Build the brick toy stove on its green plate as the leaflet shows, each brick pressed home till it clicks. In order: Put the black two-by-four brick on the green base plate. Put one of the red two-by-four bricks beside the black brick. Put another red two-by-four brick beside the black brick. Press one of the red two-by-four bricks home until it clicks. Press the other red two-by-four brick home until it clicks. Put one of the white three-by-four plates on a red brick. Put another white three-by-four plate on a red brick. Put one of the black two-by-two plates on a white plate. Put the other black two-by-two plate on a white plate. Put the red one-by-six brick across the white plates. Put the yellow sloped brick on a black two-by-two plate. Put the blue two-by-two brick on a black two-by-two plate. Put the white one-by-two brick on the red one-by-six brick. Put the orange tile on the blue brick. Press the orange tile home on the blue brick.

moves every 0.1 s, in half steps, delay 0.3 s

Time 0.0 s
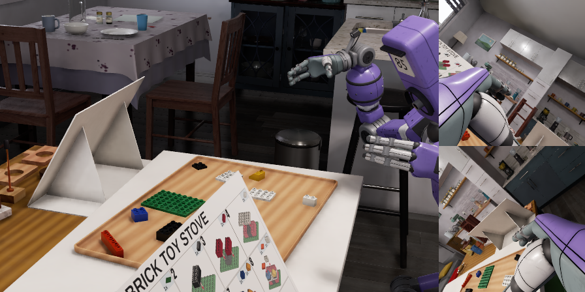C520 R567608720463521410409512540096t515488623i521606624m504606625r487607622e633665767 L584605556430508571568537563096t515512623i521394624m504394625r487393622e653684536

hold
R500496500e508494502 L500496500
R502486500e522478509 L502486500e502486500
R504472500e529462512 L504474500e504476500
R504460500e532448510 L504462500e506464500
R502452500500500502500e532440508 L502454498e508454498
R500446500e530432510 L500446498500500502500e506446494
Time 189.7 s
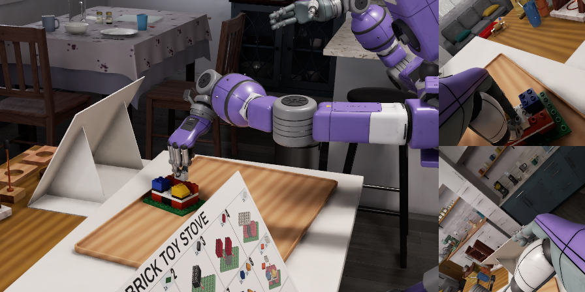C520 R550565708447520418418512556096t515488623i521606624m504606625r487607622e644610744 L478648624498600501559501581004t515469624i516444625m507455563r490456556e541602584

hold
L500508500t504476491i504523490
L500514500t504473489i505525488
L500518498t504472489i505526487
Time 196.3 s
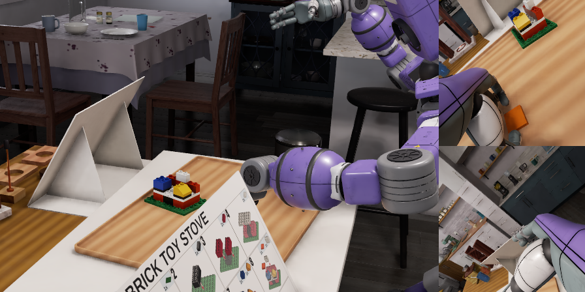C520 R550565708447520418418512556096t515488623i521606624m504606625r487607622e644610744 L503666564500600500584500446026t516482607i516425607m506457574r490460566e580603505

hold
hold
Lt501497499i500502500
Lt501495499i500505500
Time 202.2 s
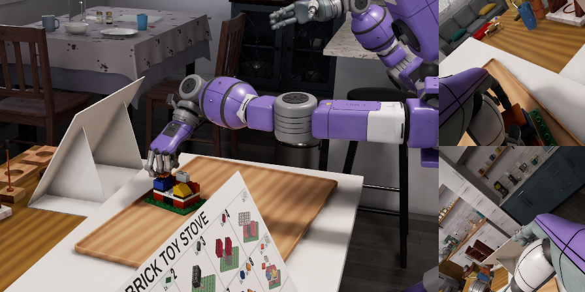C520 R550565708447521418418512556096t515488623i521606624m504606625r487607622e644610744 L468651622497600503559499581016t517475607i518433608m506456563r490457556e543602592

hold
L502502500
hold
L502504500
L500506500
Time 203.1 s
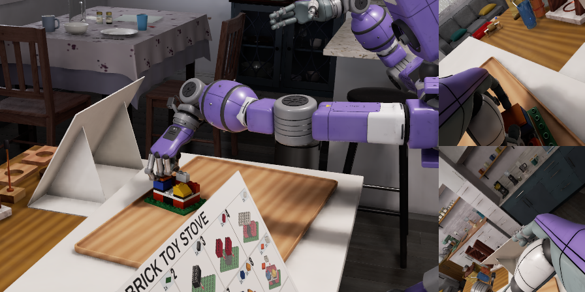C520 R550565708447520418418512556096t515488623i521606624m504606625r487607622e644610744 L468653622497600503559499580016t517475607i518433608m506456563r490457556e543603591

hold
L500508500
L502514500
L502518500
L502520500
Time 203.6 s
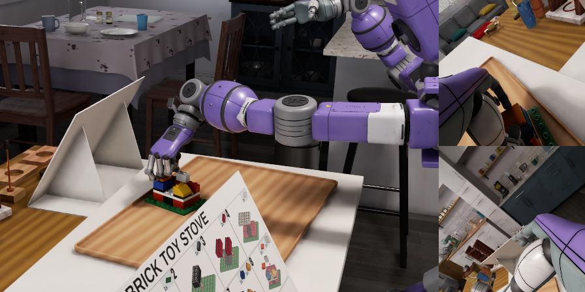C520 R550565708447520418418512556096t515488623i521606624m504606625r487607622e644610744 L468653622497600503559499580016t518475607i518433608m506456563r490457556e543604591

hold
hold
hold
L500506500t500493499i501508498m500499500
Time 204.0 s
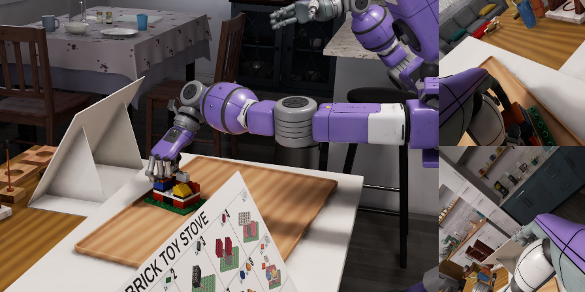C520 R550565708447520418418512556096t515488623i521606624m504606625r487607622e644610744 L468654622496600503559499580015t518474606i518433607m506456563r490457556e543604591

L500498500t500498499i500503499m500499500
L500488500t500501500i500500499m500501500
L502480500t500502499i500499499m500501500
L502482500t500503500i500499500
Li500497500m500500501
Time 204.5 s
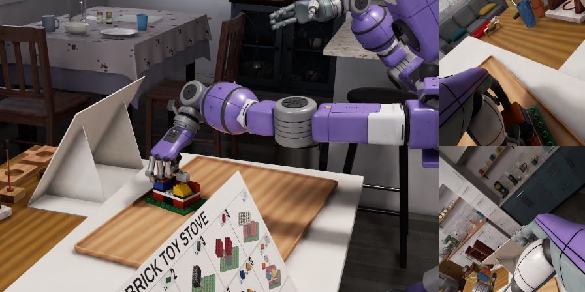C520 R549565708447520418418512556096t515488623i521606624m504606625r487607622e644610744 L468654622497600503559499580016t518474606i518432607m506455563r490457556e543604591

Lt499505501i499493501m500501505r500502504
Lm500500507r500501505
Lm500499507r500501505
L498500502t500496500i500503500m500500507r500501507
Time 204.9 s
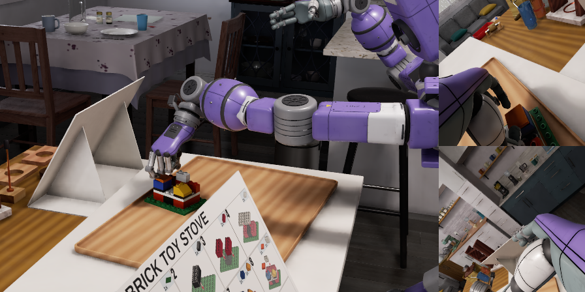C520 R550565708447520418418512556096t515488623i521606624m504606625r487607622e644610744 L468651622497600503559499581019t518477606i518430607m506456563r490457556e543603591

L494500504496500496500t501490500i501510500
L492500506494500494500t501489500i501512500
L498500504496500496500t501491500i501511500
L500500500i500505500
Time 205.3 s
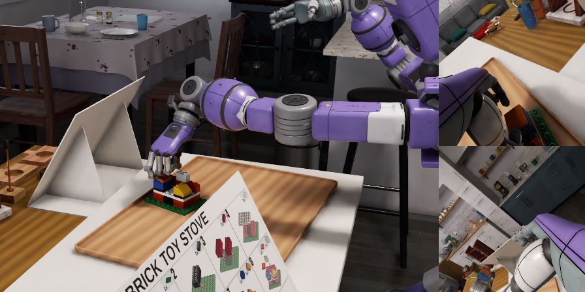C520 R550565708447521418418512556096t515488623i521606624m504606625r487607622e644610744 L468651622497600503559499580022t517479607i517427608m506456573r490459564e543603591

Lt500496500i500503500
Lt499506499i500502499r500500499
L500504502t500502498i501506498m500500498r500500498
L500508500t500499500i500501500m500499500r500501500
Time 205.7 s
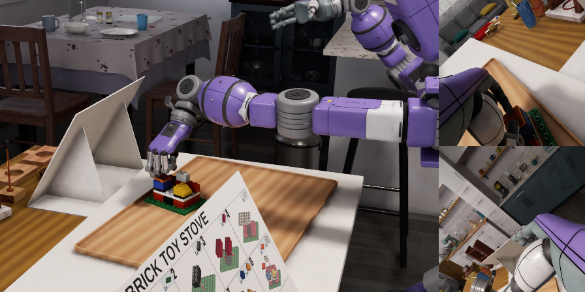C520 R550565708447521418418512556096t515488623i521606624m504606625r487607622e644610744 L467651622500600501559499581005t518468607i518439608m507457574r490459566e545602598

L500514500i500499501m500500501r500500501
L502518500
L502522498t500498499i500501500m500500499r500500499
L502524498t500497498i500504499m500500497r500500497
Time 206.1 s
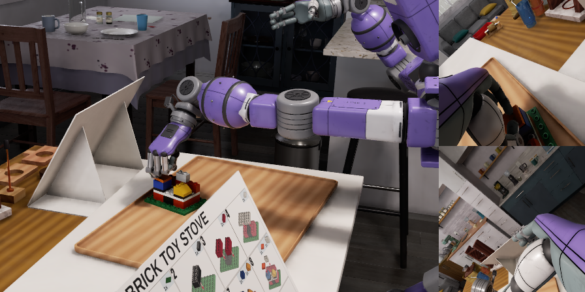C520 R550565708447520418418512556096t515488623i521606624m504606625r487607622e644610744 L467652622500600501559500581004t518468606i519443606m507456573r490460565e545602599

L502526498t500496498i500505499
L504526500i500503501m500500497r500500497
Lt500499501i499500502m500500497r500500497
L502524500t500501502i499497503m500500497
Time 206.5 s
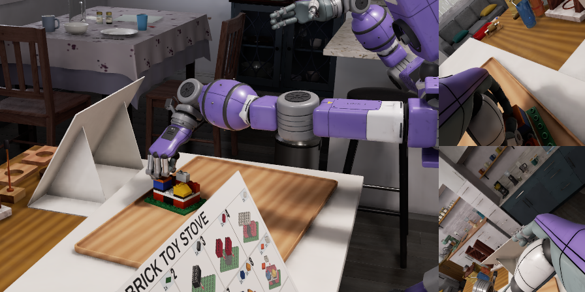C520 R550565708447520418418512556096t515488623i521606624m504606625r487607622e644610744 L467653622499600501559500581000t518464604i519445604m507457572r490460564e545603598

Lt500502503i499496504m500500497r500500497
Lt500503503m500500497r500499498
L502520500t500504504i499495505
L500508502t500507504i498491505m500500501r500500501
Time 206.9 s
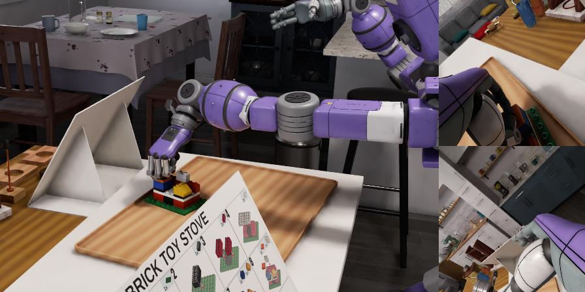C520 R550565708447520418418512556096t515488623i521606624m504606625r487607622e644610744 L467654622499600501559500581000t518462602i520447602m507457568r490460561e544604598

L500492502t498515505i497482505m500501503r500501505
L498484500498500498500t498520504i497479504m499500507r500501506
L498478494498502500500t498514502i498482501m499500506r500500505
L495466480500510500500t499508500i499491500e485480453
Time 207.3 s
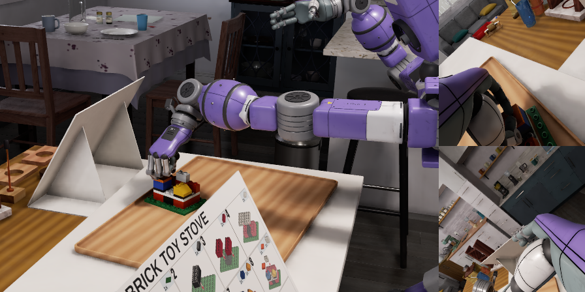C520 R550565708447520418418512556096t515488623i521606624m504606625r487607622e644610744 L467653623499600501559500580001t518465604i519443605m507457567r490459560e545603598

L488458459500518500500m500499502
L483452443500526500500
L482450435502530498500
L482450433502532500500
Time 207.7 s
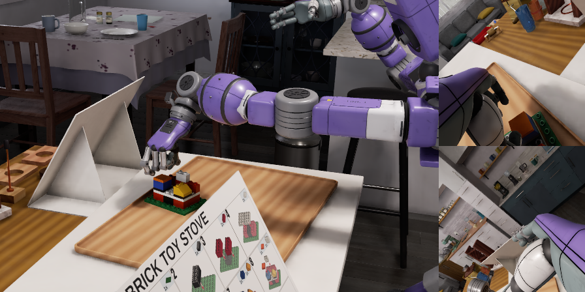C520 R550565708447520418418512556096t515488623i521606624m504606625r487607622e644610744 L466647619500600500563500577029t516483607i516422607m506457574r490460566e543600594

L482454435500532500500
L483460441500528500500
L486470455502522500500
L492482469500514500500
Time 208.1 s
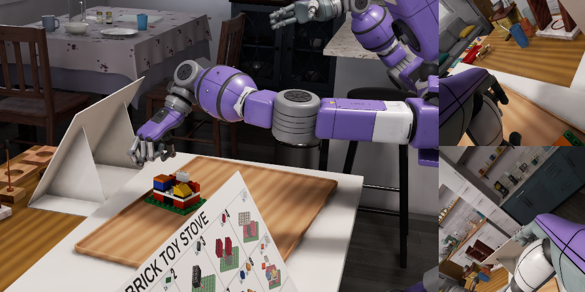C520 R550565708447520418418512556096t515488623i521606624m504606625r487607622e644610744 L463637605500600500579500561030t515484607i516422607m506456574r490460566e540596574

L495488482500508500500
L496494494
hold
L500500500
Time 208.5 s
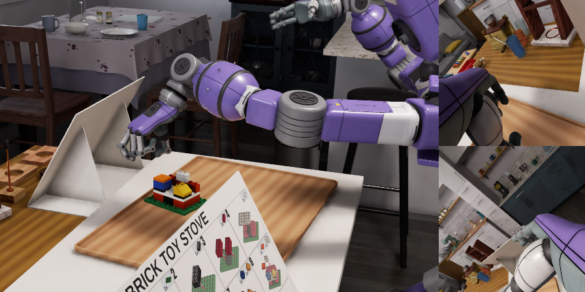C520 R550565708447520418418512556096t515488623i521606624m504606625r487607622e644610744 L460631596500600500587500549030t515484607i516422607m506456574r490460566e541594563

hold
hold
hold
hold
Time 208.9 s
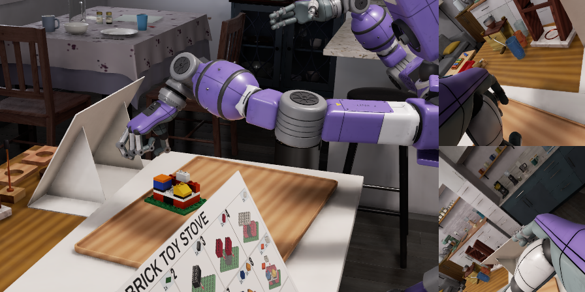C520 R550565708447520418418512556096t515488623i521606624m504606625r487607622e644610744 L460630596500600500588500548030t515484607i516422607m506456574r490460566e541594562

hold
hold
hold
hold
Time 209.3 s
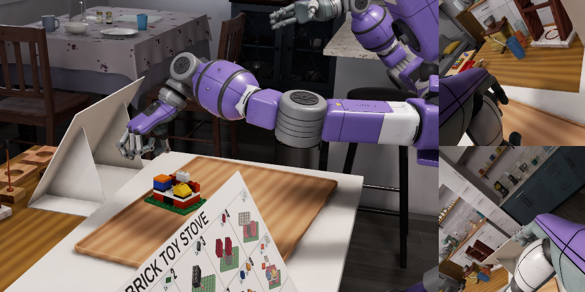C520 R550565708447520418418512556096t515488623i521606624m504606625r487607622e644610744 L460630596500600500588500548030t515484607i516422607m506456574r490460566e541594562

done
